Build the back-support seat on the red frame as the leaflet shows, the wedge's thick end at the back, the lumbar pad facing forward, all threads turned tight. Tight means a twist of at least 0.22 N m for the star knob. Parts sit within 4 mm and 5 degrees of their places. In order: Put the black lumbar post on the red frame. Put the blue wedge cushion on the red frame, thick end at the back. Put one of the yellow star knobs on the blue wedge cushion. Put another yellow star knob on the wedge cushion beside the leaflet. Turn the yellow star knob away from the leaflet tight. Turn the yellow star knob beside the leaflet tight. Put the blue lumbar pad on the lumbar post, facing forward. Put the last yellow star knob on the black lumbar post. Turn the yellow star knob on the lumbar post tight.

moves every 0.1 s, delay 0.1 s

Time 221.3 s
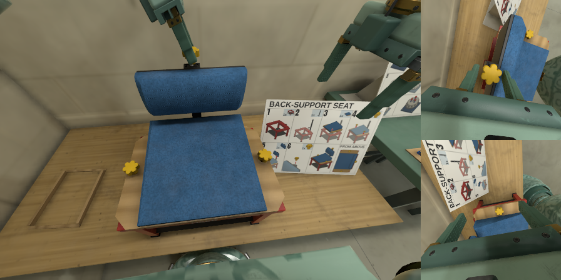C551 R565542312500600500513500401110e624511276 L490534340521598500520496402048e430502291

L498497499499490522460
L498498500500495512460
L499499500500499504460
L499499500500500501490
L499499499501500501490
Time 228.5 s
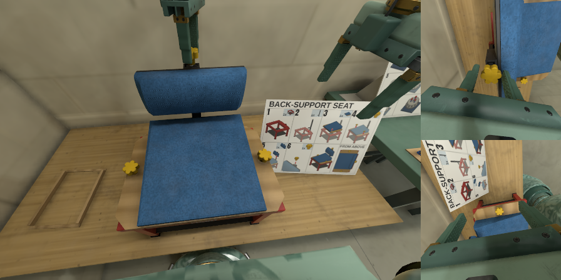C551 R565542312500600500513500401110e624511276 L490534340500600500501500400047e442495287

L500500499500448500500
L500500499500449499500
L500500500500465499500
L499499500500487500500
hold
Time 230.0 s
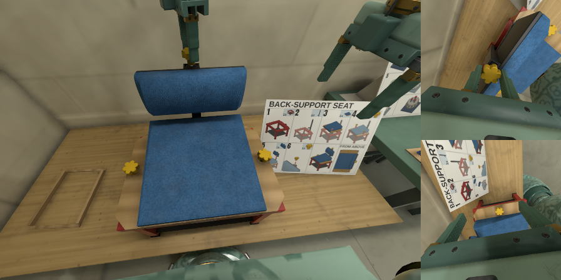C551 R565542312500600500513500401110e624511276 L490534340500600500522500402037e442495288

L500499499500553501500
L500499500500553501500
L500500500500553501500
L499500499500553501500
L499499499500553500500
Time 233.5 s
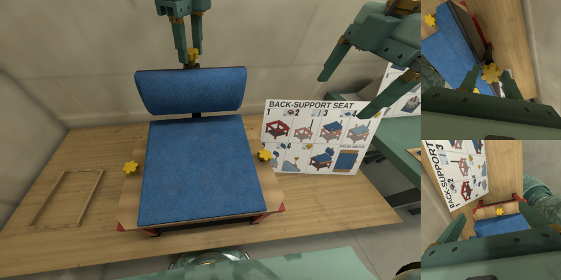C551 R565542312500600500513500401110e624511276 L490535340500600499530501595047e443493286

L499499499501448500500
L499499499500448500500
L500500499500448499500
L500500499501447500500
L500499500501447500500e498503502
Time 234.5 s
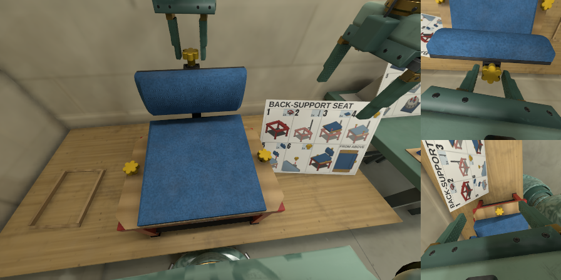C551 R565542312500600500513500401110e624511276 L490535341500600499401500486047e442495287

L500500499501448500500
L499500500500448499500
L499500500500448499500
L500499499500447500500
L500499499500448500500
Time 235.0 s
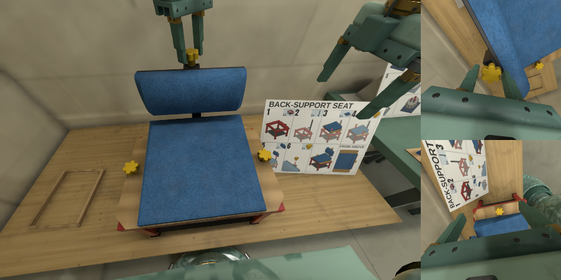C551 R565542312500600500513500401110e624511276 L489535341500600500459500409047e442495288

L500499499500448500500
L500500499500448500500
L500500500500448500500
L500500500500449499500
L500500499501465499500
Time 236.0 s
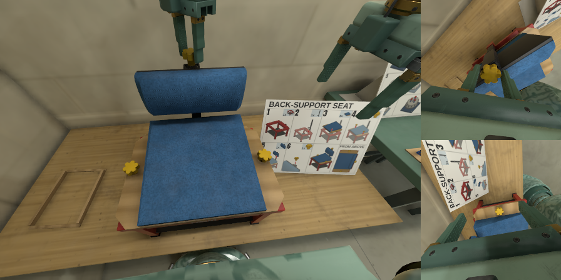C551 R565542312500600500513500401110e624511276 L489535341500600500571500430038e442496288

L500499499500500500490
L500499499500502500490
L500499499500518500500
L500499499500539500500
L500499499500550500500
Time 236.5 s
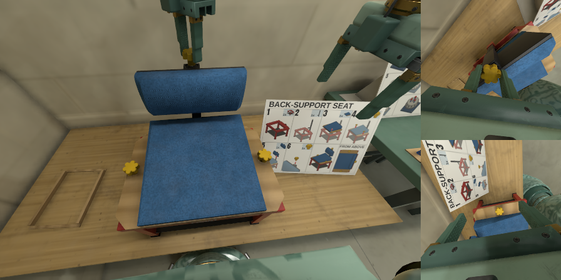C551 R565542312500600500513500401110e624511276 L490535341500600500563500422037e442496288

L499499499500552500500
L499499499500553501500
L500499499500552501500
L500499500500553501500
L500499500500553500500
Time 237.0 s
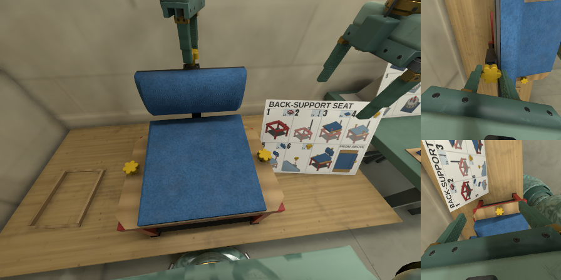C551 R565542312500600500513500401110e624511276 L490535340500600500470500405037e442495288

L500499499500552500500
L500499499500553500500
L500499499500553500500
L500499499500553501500
L499499499500552501500
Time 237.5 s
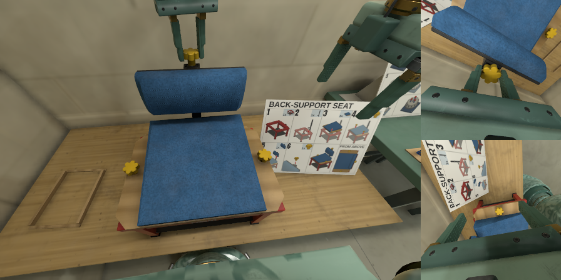C551 R565542312500600500513500401110e624511276 L490535340500600500401500485037e442494287

L499499500500553501500
L499499500500553501500
L499499500500553501500
L500499499501553501500
L500499499501553501500
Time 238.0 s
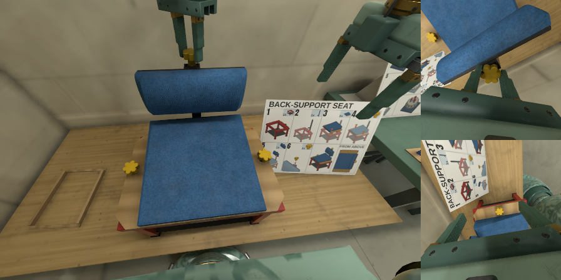C551 R565542312500600500513500401110e624511276 L489535341500600499427501568037e442494287

L499499500501553501500
L500499500501552501500
L500499500501552501500
L500499500501553501500
L500499500501553500500
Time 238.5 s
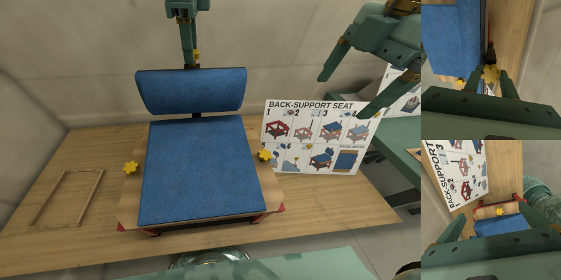C551 R565542312500600500513500401110e624511276 L490535340500600499528501596037e443494287

L500499499501553500500
L500499499501553500500
L500499500500551500500
L500499500500535500500
hold
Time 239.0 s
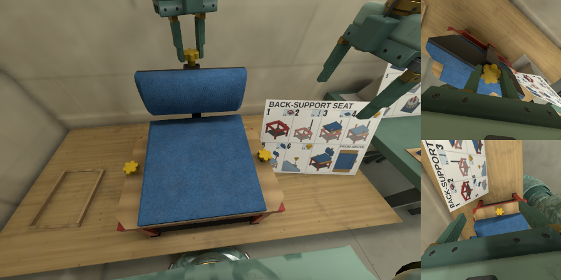C551 R565542312500600500513500401110e624511276 L489535341500600499595500532037e443494287

L500499499
L500499499501500500500
hold
hold
L500499499500500500510
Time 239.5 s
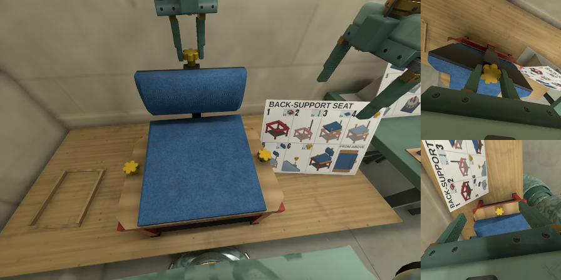C551 R565542312500600500513500401110e624511276 L489535340500600500596500526037e442493286

hold
L500499499500499500500
L500500500500482500500
L500500500501461500500
L500499499501450500500
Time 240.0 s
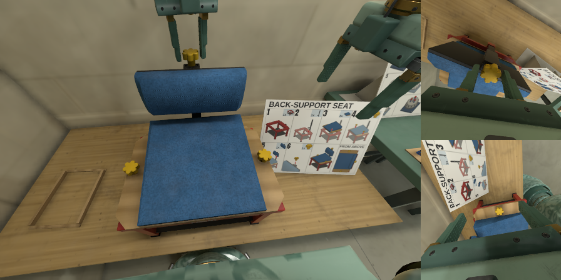C551 R565542312500600500513500401110e624511276 L489535341500600500589501545047e443493287

L500499499500447499500
L500500500500448499500
L500500500500447500500
L500499499501447500500
L500499499501448500500
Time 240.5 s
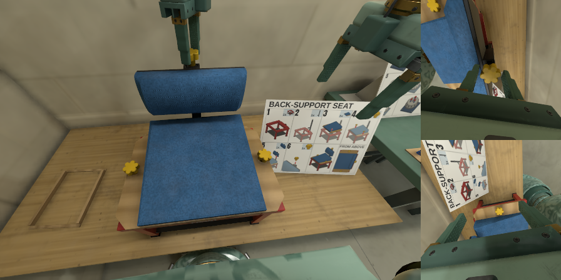C551 R565542312500600500513500401110e624511276 L490535341500600499520501598047e443494287

L499499499500448500500
L500500500500447499500
L500500500501448499500
L500499499500448500500
L500499499500447500500
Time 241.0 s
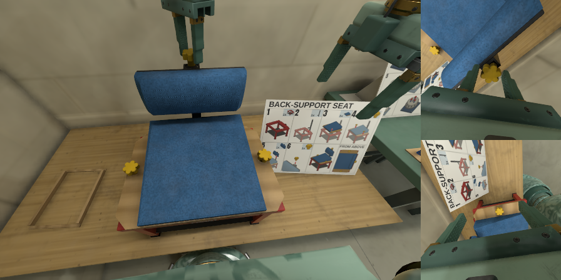C551 R565542312500600500513500401110e624511276 L489535341500600500422500562047e443494287

L500500499500447500500e498504502
L500500499500448500500
L499500500500448500500
L500499499501447500500
L500499499501447500500
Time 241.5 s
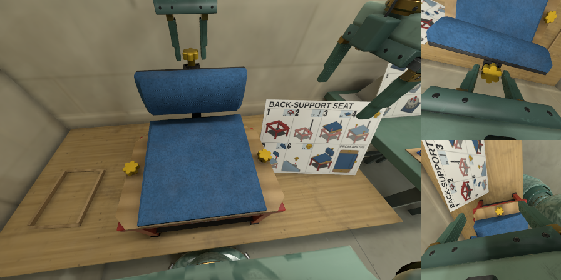C551 R565542312500600500513500401110e624511276 L489535341500600499406500467047e442495287

L500499499500447500500
L500500499500447499500
L500500500500448499500
L499499500500448500500
L500499499500448500500
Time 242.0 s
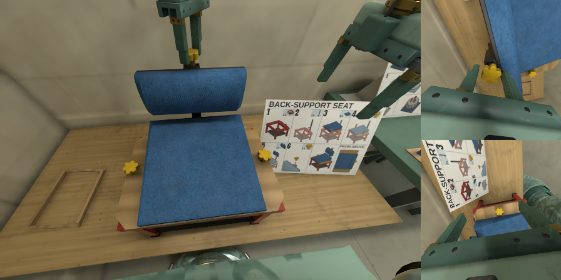C551 R565542312500600500513500401110e624511276 L489535341500600500478500402047e442496288

L500499499500448500500
L500500499500447500500
L500500499500449500500
L500500499500466500500
L500500500500487500500
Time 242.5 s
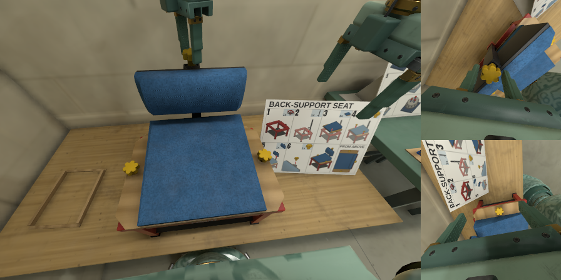C551 R565542312500600500513500401110e624511276 L490535340500600500563500422047e442496288

hold
L500499499500500500460
L500499499500501500460
L500499499501501500460
L500499499501500500490
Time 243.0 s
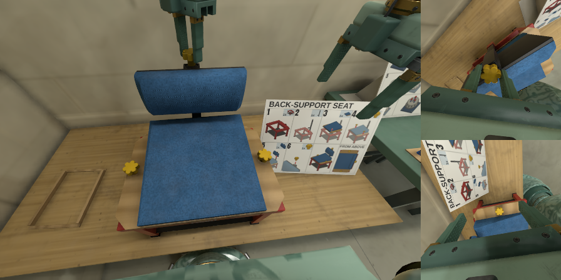C551 R565542312500600500513500401110e624511276 L490535341500600500571500430037e442496288

L499499499500501500490
L499500499500518500490
L500499499500540500500
L500500499500550500500
L500500499500552500500
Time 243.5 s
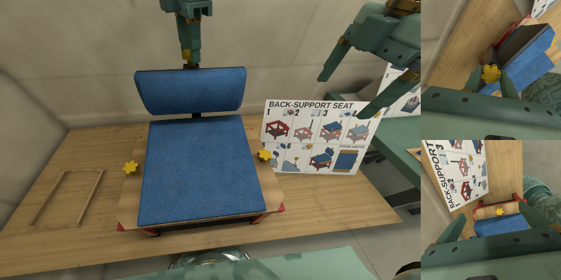C551 R565542312500600500513500401110e624511276 L490535340500600500538500407037e441496288

L500499499500552501500
L500499500500553501500
L499499500500553501500
L499499499500552501500
L500499499500552500500
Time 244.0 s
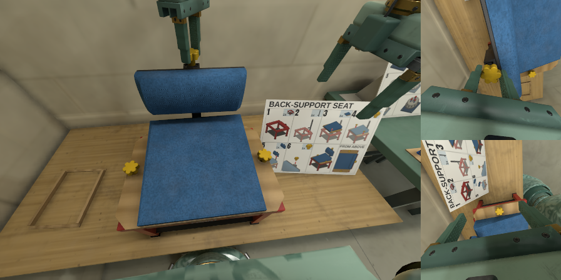C551 R565542312500600500513500401110e624511276 L490535340500600500442500418037e442495287

L500499499500553500500
L500499499500553501500
L500499500500552501500
L499499500500552501500
L499499499500553501500
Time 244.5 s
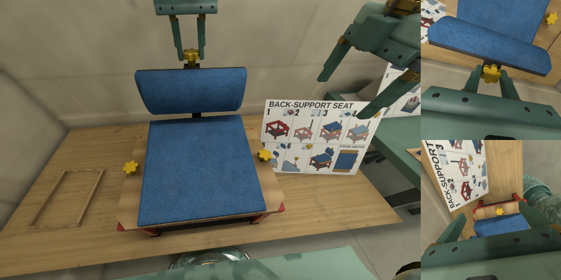C551 R565542312500600500513500401110e624511276 L490535340500600500400500505037e442494287

L499499499500553501500
L499499500500553501500
L500499500500552501500
L500499499501552501500
L500499499501553501500
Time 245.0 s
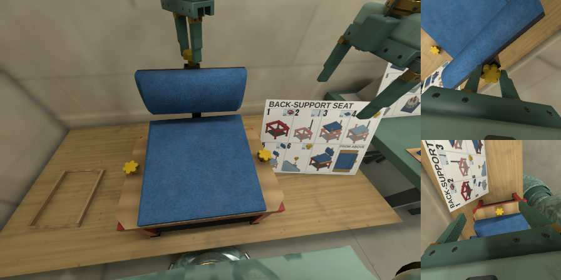C551 R565542312500600500513500401110e624511276 L490535340500600499451501587037e442494287

L499500500501553501500
L500500500501553501500
L500500500501552501500
L500500500501553500500
L500500500501553500500
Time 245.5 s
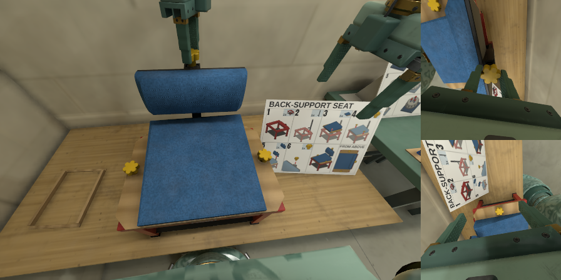C551 R565542312500600500513500401110e624511276 L489535340500600499548501588037e443494287

L500500499501552500500
L501499499500551500500
L501499499500535500500
L500499499500513500500
hold
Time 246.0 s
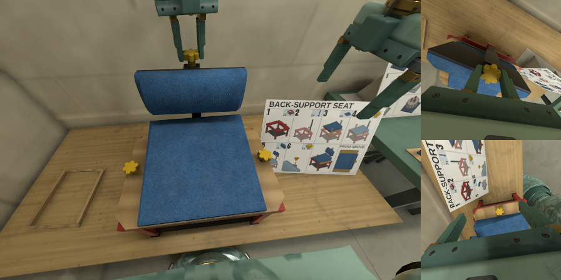C551 R565542312500600500513500401110e624511276 L489535340500600500597500526037e443493286

hold
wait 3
L500499498
hold
hold
L500499499500500500510
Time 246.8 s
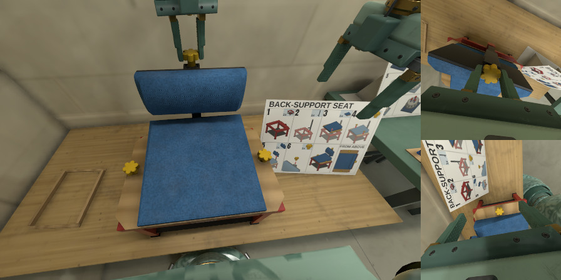C551 R565542312500600500513500401110e624511276 L489535340500600500597500525037e442493286

hold
hold
L500500499
L500500499500499500500
L500500499500482500500
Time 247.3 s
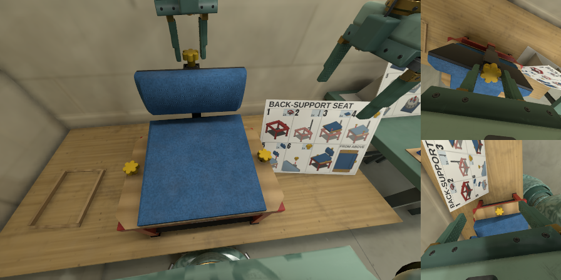C551 R565542312500600500513500401110e624511276 L489535340500600500597500526047e442493286

L500499499500461500500
L500499500500450500500
L500500500501448500500
L500500499501448499500
L499499499501448499500
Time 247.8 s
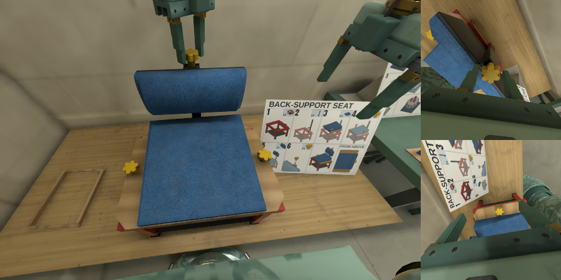C551 R565542312500600500513500401110e624511276 L490535340499600500550500587047e442493287

L499499499500447500500
L500499500500447500500
L500500500500448500500
L500500499501448500500
L500499499501447500500
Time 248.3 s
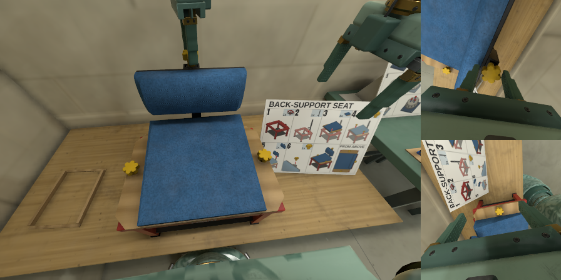C551 R565542312500600500513500401110e624511276 L489535340500600499453500588047e442494287

L500499499500448499500
L500500499500448499500
L500500500500447500500
L500499500500447500500e500504502
L500499499501448500500
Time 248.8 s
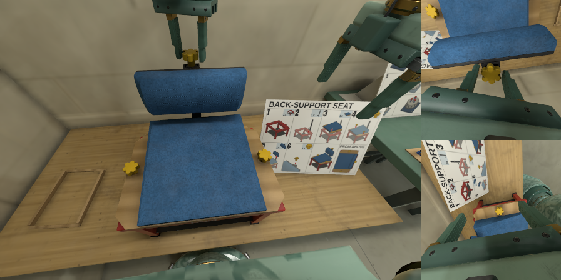C551 R565542312500600500513500401110e624511276 L490535340500600500400500508047e442494287

L499500499501447500500
L500499499500448500500
L500500499500447500500
L500500500500448500500
L499499500500448499500
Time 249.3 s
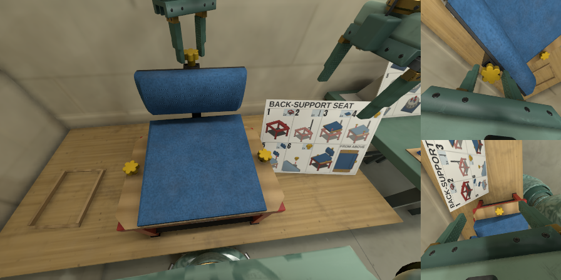C551 R565542312500600500513500401110e624511276 L489535340500600500440500420047e442495288

L500499499500448499500
L500500499500448500500
L500500499500448500500
L500499499500447500500
L500499499500449500500
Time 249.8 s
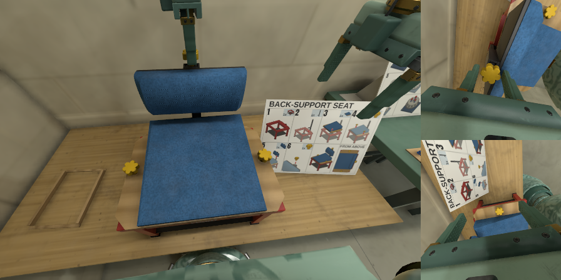C551 R565542312500600500513500401110e624511276 L489535340500600500535500407047e441496288

L500500499500466500500
L500500500500487500500
hold
L499500499500500500485
hold
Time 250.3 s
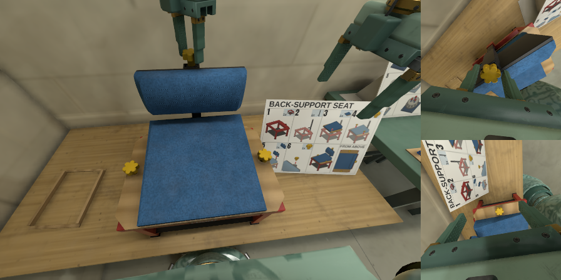C551 R565542312500600500513500401110e624511276 L490535340500600499570500429044e442496288

L500499499
hold
L500499499501502500493
L500499499500518500504
L500499499500538500500
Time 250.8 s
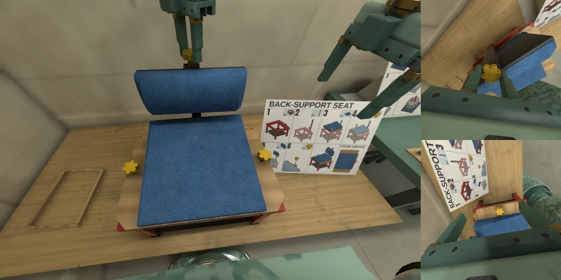C551 R565542312500600500513500401110e624511276 L489535340500600500569500428037e441496288

L500499499500549500500
L500499499500551500500
L500499499500551501500
L500499499500551501500
L500499499500551500500
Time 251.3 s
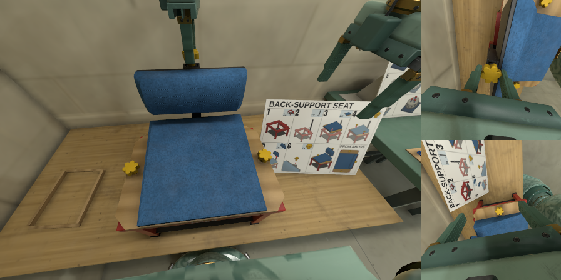C551 R565542312500600500513500401110e624511276 L490535340500600500480500402037e442495287

L500499499500551500500
L500499499500552500500
L500499499500551501500
L500499499500551501500
L500499499500551500500
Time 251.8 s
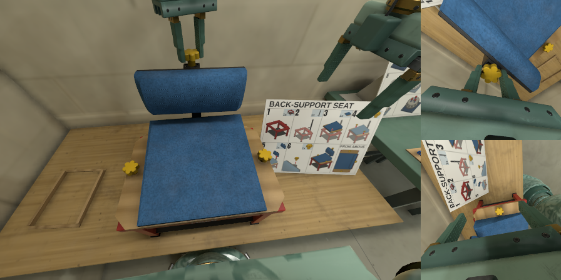C551 R565542312500600500513500401110e624511276 L490535340500600500408500462037e442494287

L499499499500552500500
L499499499500552501500
L500499499500551501500
L500499499500551501500
L499499499500551501500
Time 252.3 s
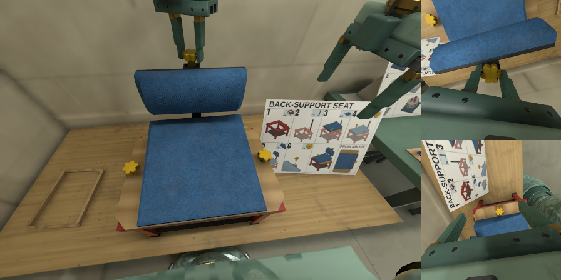C551 R565542312500600500513500401110e624511276 L490535340500600500417501556037e442494287

L499499499500551501500
L500499499500552501500
L500499499501552501500
L500499499501551501500
L500500500500550500500
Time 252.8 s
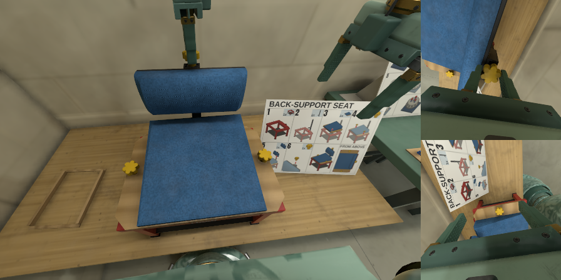C551 R565542312500600500513500401110e624511276 L489535340500600499501501600037e442494287

L500500500500551500500
L500499499501552500500
L500499499501552500500
L500499499500551501500
L500500500500534501500
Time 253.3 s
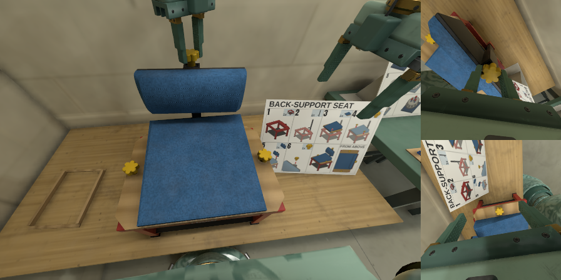C551 R565542312500600500513500401110e624511276 L490535340500600500583500556036e442493287

hold
L500500499500504500500
hold
L500500499500502500504
L500500499500500500500
L500500499500497500500
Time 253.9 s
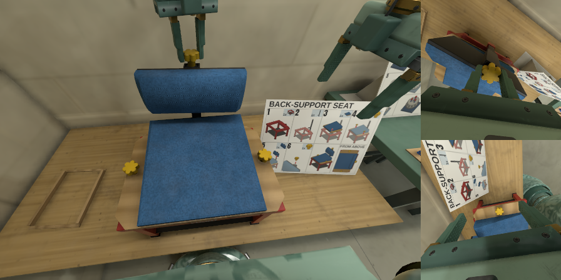C551 R565542312500600500513500401110e624511276 L489535340500600500592500539036e442493286

L500500499500495500500
L500500499500494500500
L500500500500496500500
hold
hold
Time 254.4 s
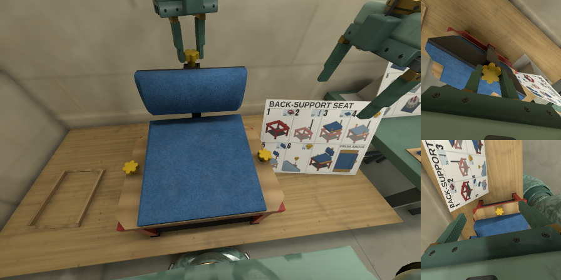C551 R565542312500600500513500401110e624511276 L489535340500600500589500545036e442493287

L500499500500499500520
hold
hold
L500500499
L500499499
L500496499
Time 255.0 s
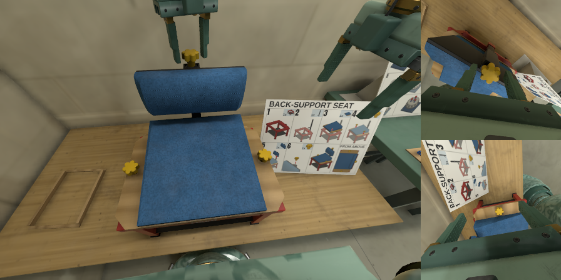C551 R565542312500600500513500401110e624511276 L489535340500600500589500546056e442493286

L500491499
L499484498
L498477496
L495474489
L491473482
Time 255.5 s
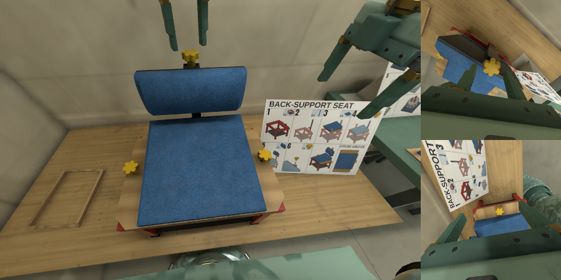C551 R565542312500600500513500401110e624511276 L488526338500600500589500546056e444489283

L485477473
L481483464
L479488462
L481492465
L486495473
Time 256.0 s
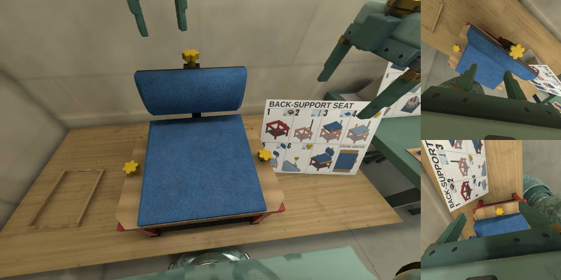C551 R565542312500600500513500401110e624511276 L479517321500600501589500546056e426481274

L491497482
L496499491
hold
L500500499
hold
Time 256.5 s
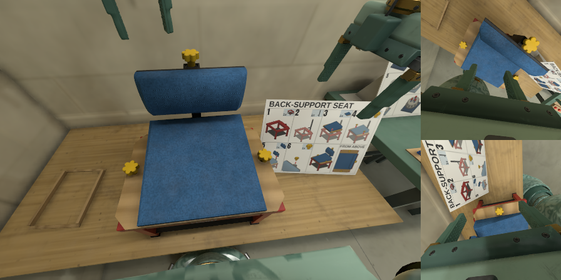C551 R565542312500600500513500401110e624511276 L477517316499600500589501546056e422480271

hold
hold
hold
L500500500
hold
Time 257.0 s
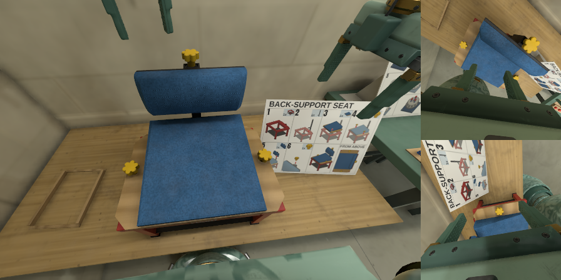C551 R565542312500600500513500401110e624511276 L477517316499600500589501546056e422480271

hold
hold
hold
hold
hold
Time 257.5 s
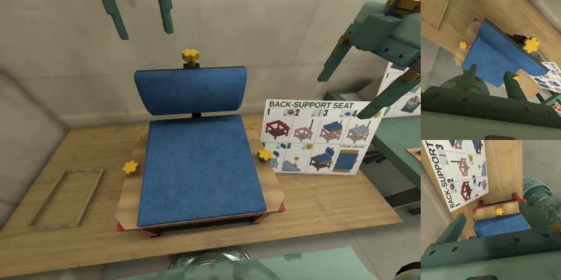C551 R565542312500600500513500401110e624511276 L477517316499600500589501546056e422480271

done
